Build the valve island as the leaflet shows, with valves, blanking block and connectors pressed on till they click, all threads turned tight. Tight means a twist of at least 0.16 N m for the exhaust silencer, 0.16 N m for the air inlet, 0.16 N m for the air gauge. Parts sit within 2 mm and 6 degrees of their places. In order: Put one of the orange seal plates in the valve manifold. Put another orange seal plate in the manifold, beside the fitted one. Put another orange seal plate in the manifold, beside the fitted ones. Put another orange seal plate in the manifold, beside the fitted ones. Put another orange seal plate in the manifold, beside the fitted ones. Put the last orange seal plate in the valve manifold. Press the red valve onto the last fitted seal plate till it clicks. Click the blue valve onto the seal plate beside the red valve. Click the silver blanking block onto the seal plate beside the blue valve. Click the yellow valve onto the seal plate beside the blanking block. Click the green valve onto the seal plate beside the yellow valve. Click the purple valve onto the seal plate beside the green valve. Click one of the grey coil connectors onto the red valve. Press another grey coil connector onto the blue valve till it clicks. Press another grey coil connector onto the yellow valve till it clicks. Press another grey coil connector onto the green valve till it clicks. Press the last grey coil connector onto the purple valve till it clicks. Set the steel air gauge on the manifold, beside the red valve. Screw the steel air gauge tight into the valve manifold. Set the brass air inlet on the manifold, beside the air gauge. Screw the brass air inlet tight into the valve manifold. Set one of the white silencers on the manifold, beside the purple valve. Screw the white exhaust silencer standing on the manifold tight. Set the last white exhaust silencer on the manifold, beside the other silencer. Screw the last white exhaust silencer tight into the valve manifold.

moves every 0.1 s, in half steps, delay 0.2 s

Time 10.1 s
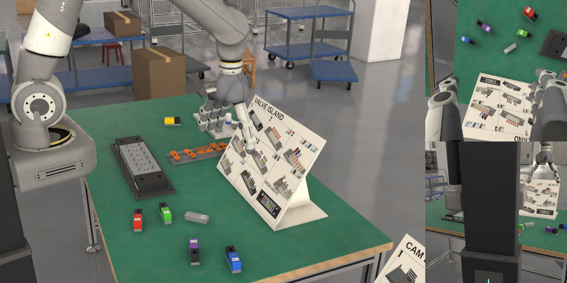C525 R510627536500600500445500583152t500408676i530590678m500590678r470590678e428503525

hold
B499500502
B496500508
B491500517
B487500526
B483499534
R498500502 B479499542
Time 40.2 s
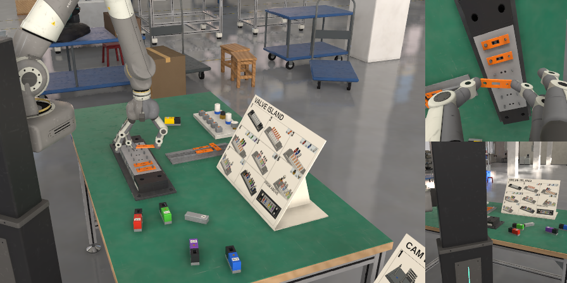C525 R438676625500600500401500488061t500456676i530594676m500541678r470608670e412516599

R491528496498486502500
R498526498
R500516498
hold
hold
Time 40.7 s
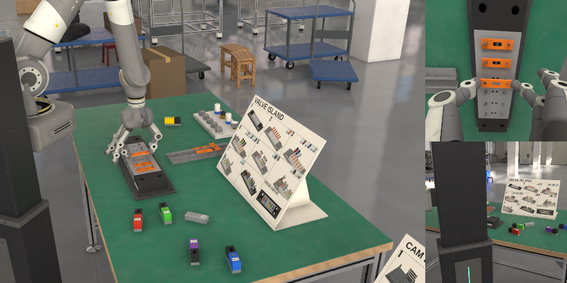C525 R434683623499600499407499463061t500456676i530594676m500541678r470608670e416519602

hold
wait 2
R502500502502498498500
R502504502
R500508500
R500510500t500505499m500492499
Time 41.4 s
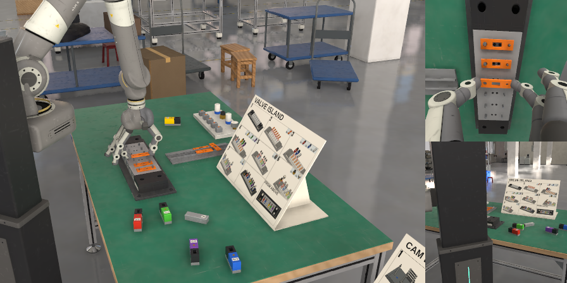C525 R434684623500600500407500463061t500456676i530594676m500541678r470608670e416520602

Rt500501500m500499500
Rt500499500m500501500
Rt500497500m500502500
Rt500496500m500503500
Rt500495500i500506497m500505500r500503498
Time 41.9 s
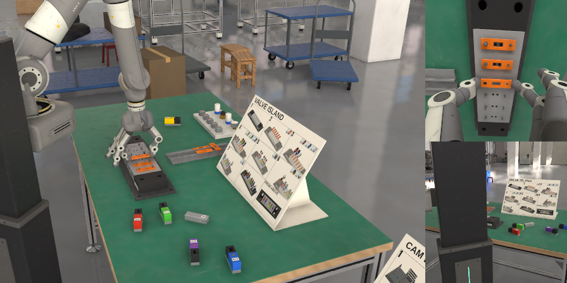C525 R434685623500600500407500463063t500456676i530594676m500542678r470608670e417521603

Ri500518491r500508494
Ri500520489r500507495
Rt500499500i500519488m500501500
R502492500i500513490r500505496
R502472502500502500500i500509492r500505496
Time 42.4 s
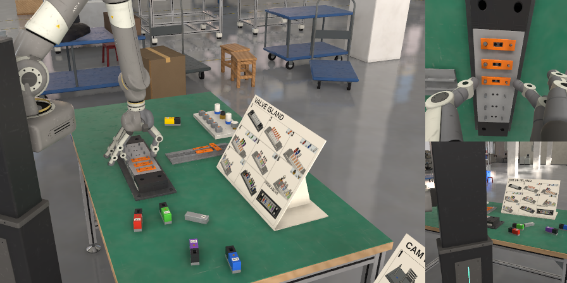C525 R434685623500600500407500463073t500451676i530612667m500547678r470614666e417521603

R509458506500508500500t500497500m500503500r500505496
R528458517500522500500i500505496r500505496
R551468530500534500500i500505496r500505496
R575482544500546502500r500505495
R588494551500552502500i500504497
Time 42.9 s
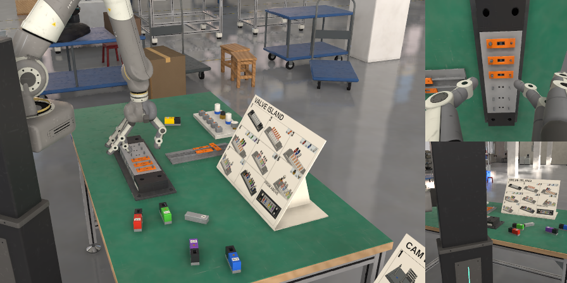C525 R438677625501600500403501474077t500449676i530620661m500549678r470620661e413516599

R593504552500554500500r500505496
R593508554500554498500
R593510554500554498500r500505496
R593510554500554500500
R593512554500552500500
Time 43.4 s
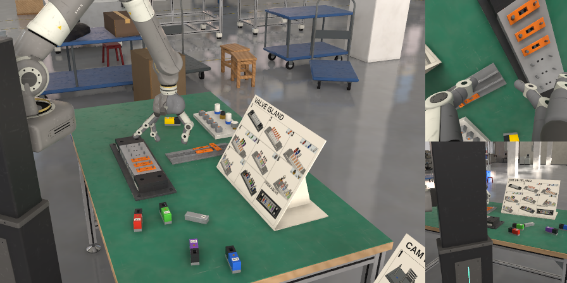C525 R460676638500600500402500519079t500448676i530624658m500550678r470622660e420523604

R593512552500552498500
R593512552502552498500
R586512551502550498500
R577512543500544498500
R565514535500536498500
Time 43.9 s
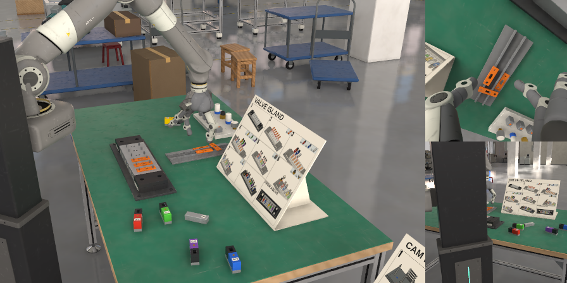C525 R489679654499600500428500569079t500448676i530624658m500550678r470625657e428540616

R549518529502528498500
R532522518502518498500
R516524507502508498500
R503522504
R498512500
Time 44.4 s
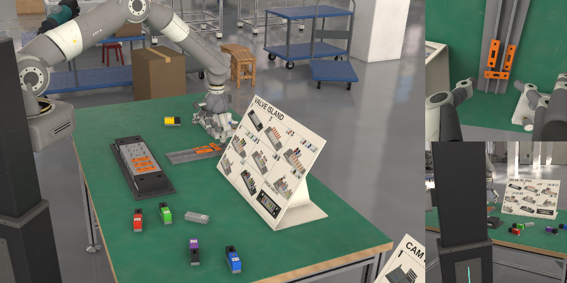C525 R503684662499600499450500587079t500448676i530624658m500550678r470625657e434556622

hold
hold
hold
hold
R498510500500502500500
R496520499
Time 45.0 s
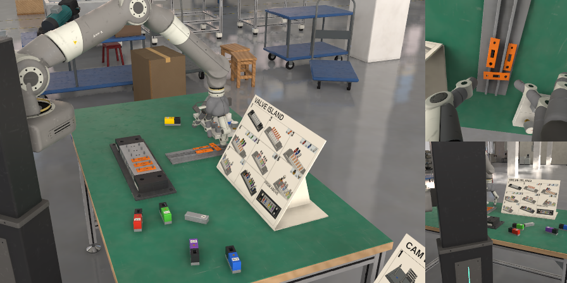C525 R503687662500600500450500587079t500448676i530624658m500550678r470625657e435558622

R496528499
R498528500t500504500m500496500
R498524500t500512500m500488500
R500516500t500503500i500500499m500495500r500499501
R500508500t500502500i500501499m500498500r500499500
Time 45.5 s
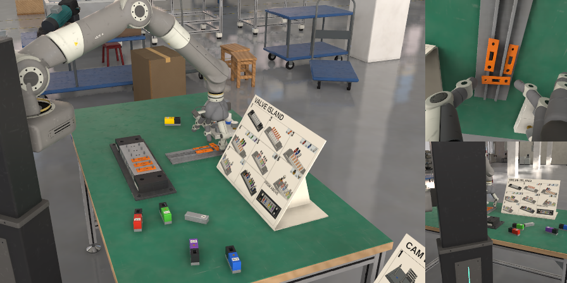C525 R502692662500600500451500587078t500448676i530624658m500549678r470625657e436561623

Rt500505500m500496500
Rt500505500m500495500r500501499
Rt500505500
Rt500502499i500502498m500497499r500500501
Rt500505499i500499500m500492498r500495505
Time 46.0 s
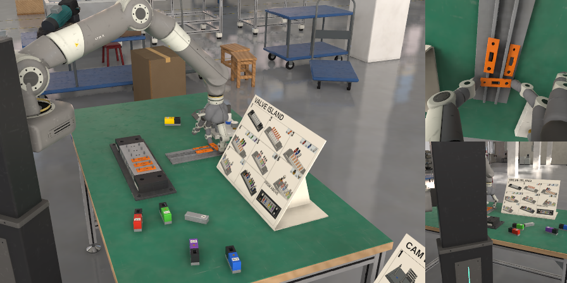C525 R502694662500600500451500587063t500455676i530622659m500542678r470624657e436562624

R498500500t500508499i500495504m500487498r500493506
R496484499500502500500i500492506m500488498r500490508
R493468495500506500500t500509499i500493505m500488498r500491507
R478464490500516500500i500496503r500494504
R459470482500528500500i500499500r500497502
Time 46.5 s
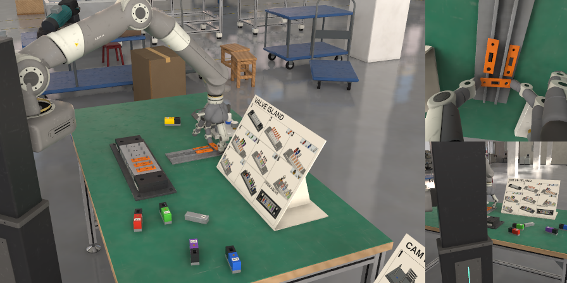C525 R502693662500600499452501588061t500456676i530614666m500540678r470616664e435561624

R440474476500542500500e457442509
R426476469500552502500e447438509
R417476464500556502500e444438506
R415476463498558500500e442440504
R415476463498558500500e440444505
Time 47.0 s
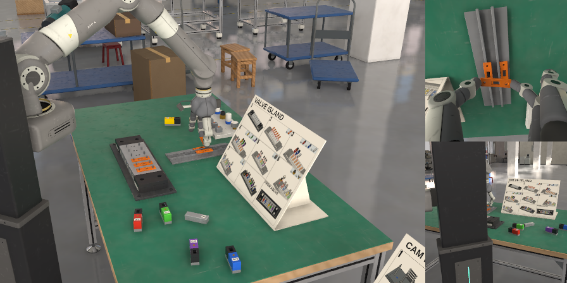C525 R489685657500600500482500598061t500456676i530603673m500540678r470606672e426546624

R413478463498558502500i500505497r500502499
R413482463498558502500
R413484463498558502500
R413486463498560502500
R413490463498560500500
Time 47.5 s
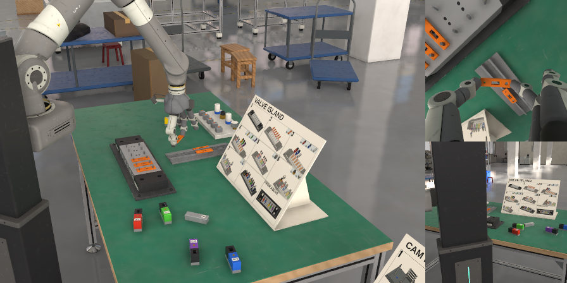C525 R467679648500600500532499595061t500456676i530604673m500540678r470606671e409531624

R415494465498556500500
R420498468498554502500
R430504470500548502500
R442508475500538500500
R459518482498526500500
